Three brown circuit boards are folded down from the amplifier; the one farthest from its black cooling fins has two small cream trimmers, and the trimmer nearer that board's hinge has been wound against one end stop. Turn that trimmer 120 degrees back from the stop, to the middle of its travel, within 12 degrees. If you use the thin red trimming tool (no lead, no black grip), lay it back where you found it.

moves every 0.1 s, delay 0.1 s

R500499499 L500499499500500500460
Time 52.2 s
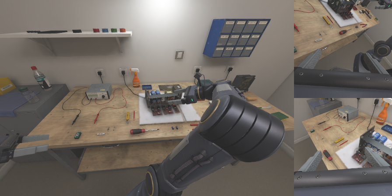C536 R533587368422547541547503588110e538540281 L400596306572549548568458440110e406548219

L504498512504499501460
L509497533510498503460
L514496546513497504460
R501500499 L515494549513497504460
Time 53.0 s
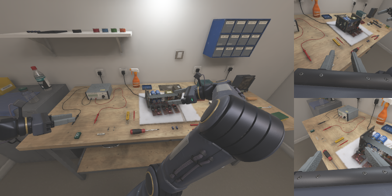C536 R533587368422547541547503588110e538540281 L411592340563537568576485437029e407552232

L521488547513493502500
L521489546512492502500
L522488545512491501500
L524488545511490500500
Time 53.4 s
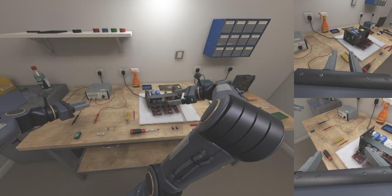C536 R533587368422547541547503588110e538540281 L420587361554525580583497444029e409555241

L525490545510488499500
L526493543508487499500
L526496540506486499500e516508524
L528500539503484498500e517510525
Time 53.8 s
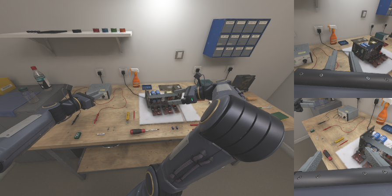C536 R533587368422547541547503588110e538540281 L430584379541516590591502458029e412558248

L527506532500485498500e513511523
L521510521498488498500e509510517
L516511514497490498500e508509514
L517514512495490499500e528501514
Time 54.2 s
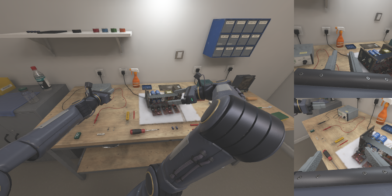C536 R533587368422547541547503588110e538540280 L441589392521516596598498479029e419563259

L521520511492489499500e549495514
L526526508490488499500e552498514
L527531503487489500500e536504512
L525534498486491500500
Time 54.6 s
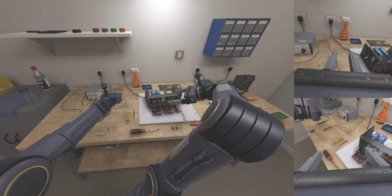C536 R533587368422547541547503588110e537540280 L451600396506531595600495495029e437562265

L526537492484493500500
L527537488483494500500
L525535485484495501500
L525535482483497502500
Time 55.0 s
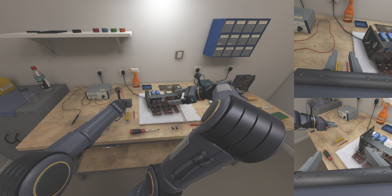C536 R533587368422547541547503588110e538540280 L463617392497553585600496506029e443566269

L525533478483498501500
L522531478484499501500
L514528489490500501500
L504526501
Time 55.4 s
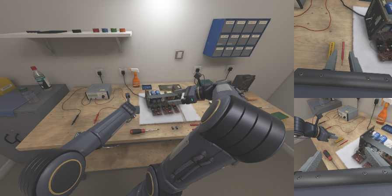C536 R533587368422547541547503588110e537540280 L472631385494570571600500508029e446571273

L499524507499500500500
L499524507
L499523507
L499523506
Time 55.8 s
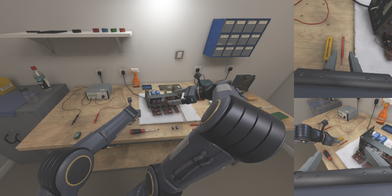C536 R533587368422547541547503588110e537540280 L472641388494571570600500508029e447576276

L499513503e506508504
Le505502501
L501498499501500500500
hold
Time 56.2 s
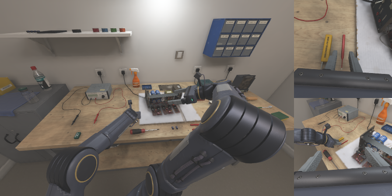C536 R533587368422547541547503588110e537540280 L471646389494571570600500508029e449579278

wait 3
L500499498
L500498498
L500498498
hold
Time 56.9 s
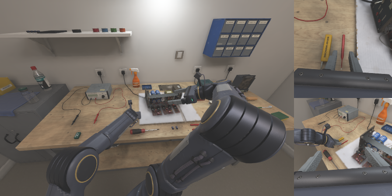C536 R533587368422547541547503588110e537540280 L471645389494571571600500508029e449579278

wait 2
L499501500
L499502502
L499503503
L500503503
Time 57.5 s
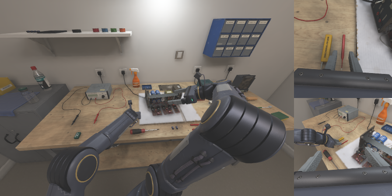C536 R533587368422547541547503588110e537540280 L471646390494571571600500508029e449580278

L500503502
L499503502
L499504502
L500504502
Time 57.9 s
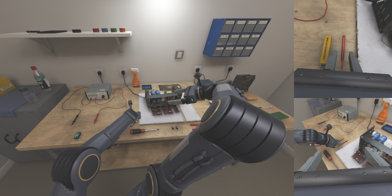C536 R533587368422547541547503588110e537540280 L471648391494571571600500508029e449582280

L500504501
L500504500
L500504499
L500504499
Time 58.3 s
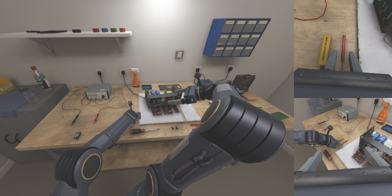C536 R533587368422547541547503588110e537540280 L471650392494571571600500508029e449584281

L500504499
L500503499
L499502499
L500502499
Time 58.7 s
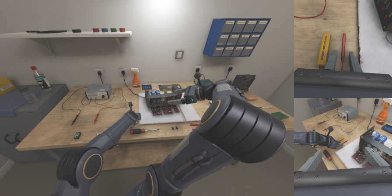C536 R533587368422547541547503588110e537540280 L471652393494571571600500508029e450585281

L500502499
hold
L500503498
hold
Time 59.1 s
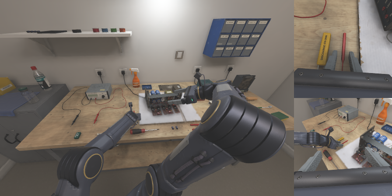C536 R533587368422547541547503588110e537540280 L471653393494570571600500508029e450585281

L500499499
hold
hold
hold
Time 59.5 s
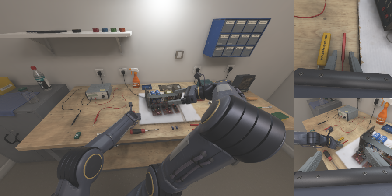C536 R533587368422547541547503588110e537540280 L471653393494571571600500508029e449585281

hold
hold
L500499498
L500499498500500500471
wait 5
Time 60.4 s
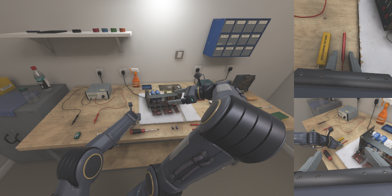C536 R533587368422547541547503588110e537540280 L471653392494571570600500508012e449585281

hold
hold
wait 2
R482505501494496499460 L500484499
R464510503489493498460 L499470498501501500500
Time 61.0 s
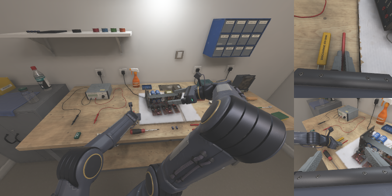C536 R532587368421547540547504588110e537540281 L471652392494571570600500508007e449584281

R456512503487492498460 L493466494504505502500
R459512503487492498500 L487473489508509503500
R459512503487491498500 L483478486510512504500
R459511503487491498460 L482484484511513504500
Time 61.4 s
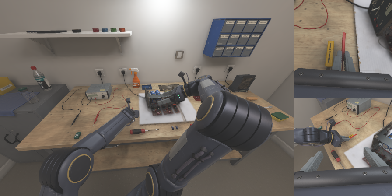C536 R514593370419556519536520591090e536540289 L467639390499564577600503499007e442573274

R459511503486492498460 L481486484512514504500
R460511503487492498460 L484488484511514504500
R460511504487492499463 L484489482511514504500e532480484
R460511503487492499500 L483487482512513504500e529486487
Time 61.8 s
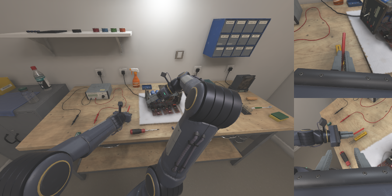C536 R495598373420560496524539589042e532541302 L459634383513551585597511479007e447562265

R461510503487492498500 L482484484513513504500e508491491
R459510503487491498500 L481485483512513504500e492494494
R460510504487491498500 L482486483512513504500e484496495
R461510503487492498500 L483487482512514504500e481498497
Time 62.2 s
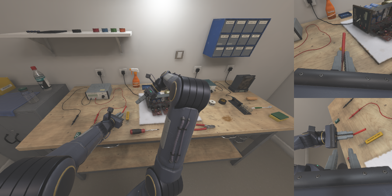C536 R480603374423559476516554583026e526544314 L452629376526538589591521465007e448559262

R461509503487492499500 L483487482512514504500
R462509502488493499500 L484487482512514504500
R464511498490494499500 L483487482512514504500
R468512495492495499500 L484488482511513504500
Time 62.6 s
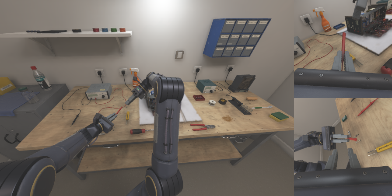C537 R463607376429554455508569572026e515551328 L445623369542524588581534452007e439558261

R481507496495497500500 L491492488507508503500
hold
hold
hold
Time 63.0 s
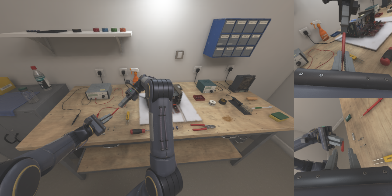C537 R454611375432551447505575566026e510555334 L441620364552517584573543447007e433559260

hold
hold
R500498498
R500498497
hold
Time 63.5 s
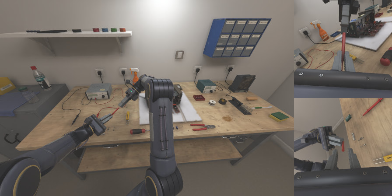C537 R454611375432551447505575566026e510555334 L441620364552517584573543447007e433559260

hold
hold
R490506491
R479514484
R475518480 L499499498
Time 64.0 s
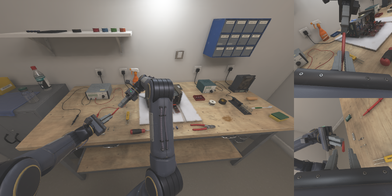C537 R451613373432551447505575566026e509554333 L441620365552517584573543447007e433559260

R478517481
R485511487501501500500
R493505493
R498500497
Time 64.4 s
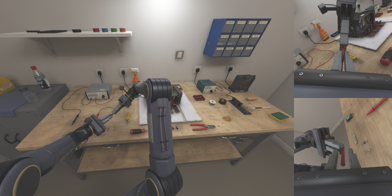C537 R443619367432551448505575566026e508553332 L440620364552517584573543447007e433559260

hold
R500499499500500500474
hold
hold
hold
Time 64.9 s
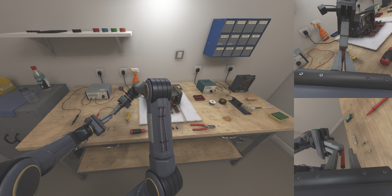C537 R442620367432551448505575566026e507553332 L440620364552517584573543447007e433559260

hold
hold
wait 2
L500499499500500500523
hold
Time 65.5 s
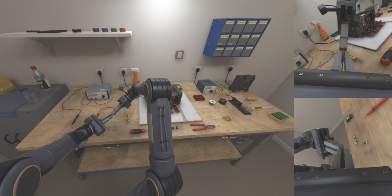C537 R442619367432551448505575566007e507553332 L440620365552517584573543447007e433559260

hold
hold
hold
L501499498
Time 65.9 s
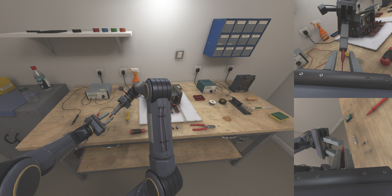C537 R442620367432551448505575566007e507553332 L440620365552517584573543447030e433559260

R507496503503498498500
R520491511509494495500
R531491516513491492500
R537496516514491491500
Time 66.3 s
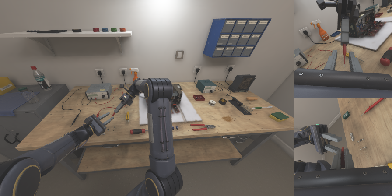C537 R450617371440562449505566575007e508553331 L441620364552517584573543447030e433559260

R538501515513491492500
R538501515513491492500
R539501516514491492500
R540500516514491491500
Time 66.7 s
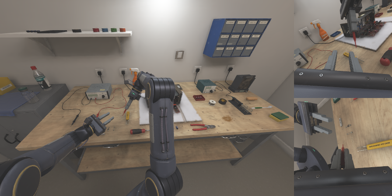C537 R465618378453576455501551586007e510552330 L441620364552517584573543447030e433559260

R539501516514490491500
R539501516514490492500
R539500516514491492500
R538499516513492492500
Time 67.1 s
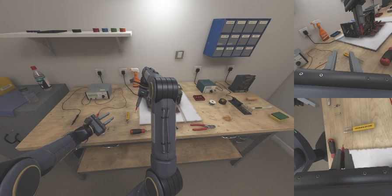C537 R483618385469589467493532594007e512551329 L441620364552517584573543447030e433559260

R539499517513491491500
R539500518514491491500
R539499517514491492500
R538499516514491492500
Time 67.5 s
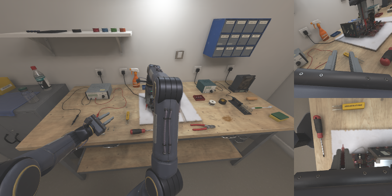C537 R500619394484597483483514598007e515549326 L441620364552517584573543447030e433559260

R538500517514491491500
R537502518514491492500
R529508514511493494500
R516518507506497496500
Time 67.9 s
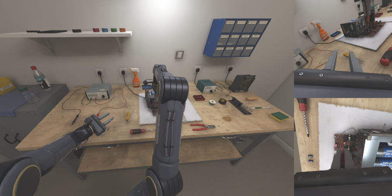C537 R517620402498600504470496595007e519547323 L440620364552517584573543447030e433559260

R505519502
R500509500
hold
hold
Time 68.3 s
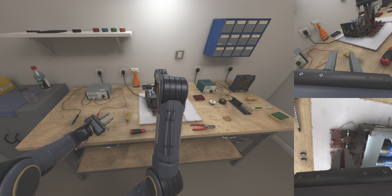C537 R519626403499600505469495595007e519548324 L440620364552517584573543447030e433559260

R500499498500479499500
R500499498500458498500
R500499498501452498500
R500499499501452498500
